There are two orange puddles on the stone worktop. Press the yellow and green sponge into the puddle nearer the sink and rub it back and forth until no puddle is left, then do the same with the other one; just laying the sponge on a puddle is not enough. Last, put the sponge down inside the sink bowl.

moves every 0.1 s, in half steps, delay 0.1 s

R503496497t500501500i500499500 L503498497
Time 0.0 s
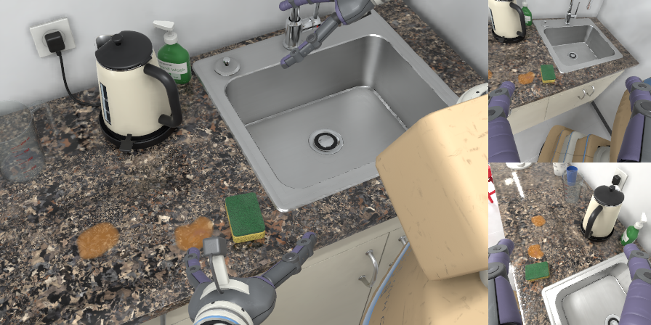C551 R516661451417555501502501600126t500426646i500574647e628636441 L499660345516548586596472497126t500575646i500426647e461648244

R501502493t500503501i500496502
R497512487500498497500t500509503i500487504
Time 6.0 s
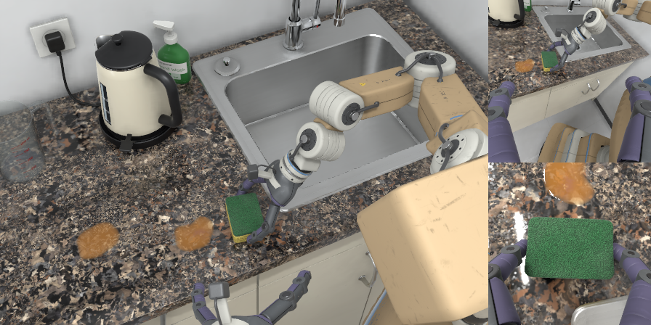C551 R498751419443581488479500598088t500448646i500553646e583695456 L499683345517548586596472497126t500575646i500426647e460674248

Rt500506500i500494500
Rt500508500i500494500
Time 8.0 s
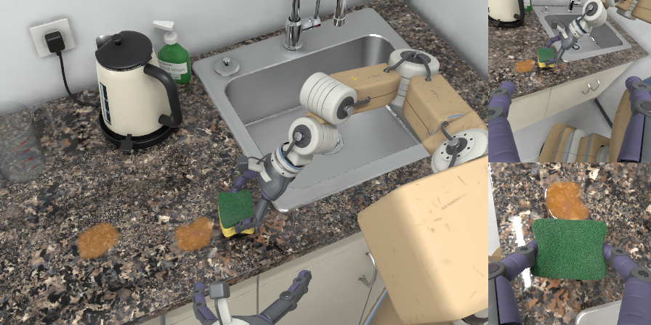C551 R491742417442581491486500599061t500460646i500538647e575694456 L499683345516548586596472497126t500575646i500426647e460674247

R413502470502520501500t500503499i500495499e392488473
R431510477502518501500i500496499e418488474
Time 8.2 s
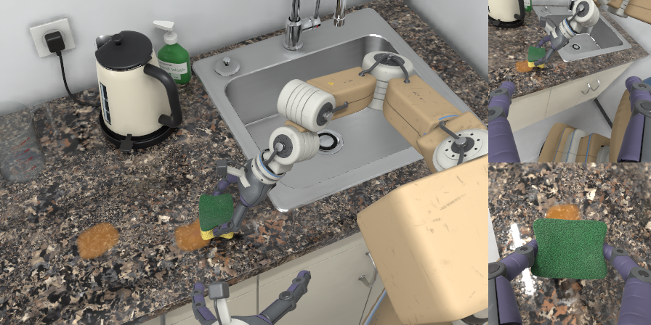C551 R481742414441580496493500600063t500460646i500540647e562693453 L499683345516548586596472497126t500575646i500426647e460674248

R460516485502514501500e453496484
R484516492t500504500e479502491
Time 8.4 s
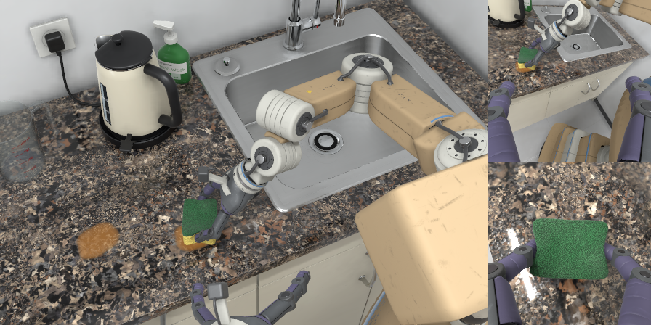C551 R474744412440580500500500600066t500459646i500541647e553692451 L499683345516548586596472497126t500575646i500426647e460674248

R497510497500504500500i500494500
Rt500504500i500494500
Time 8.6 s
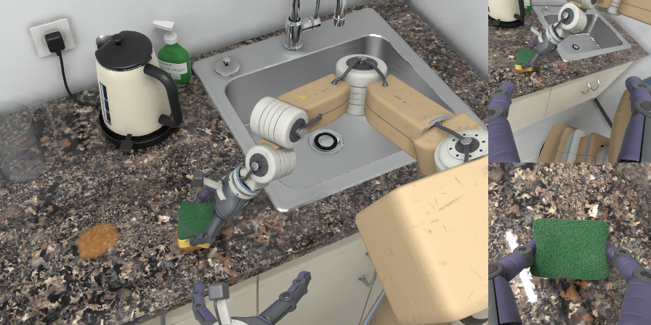C551 R473746411440580501502500600067t500458646i500542647e551692450 L499683345516548586596472497126t500575646i500426647e460674248

Rt500504500
hold
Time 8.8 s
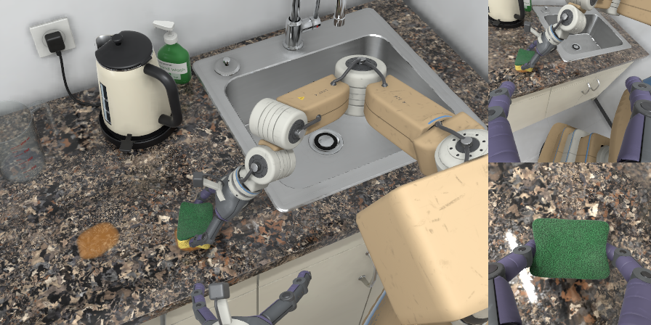C551 R473746411440580501502500600068t500458646i500543647e550692449 L499683345516548586596472497126t500575646i500426647e460674248

R503502497
R501516498
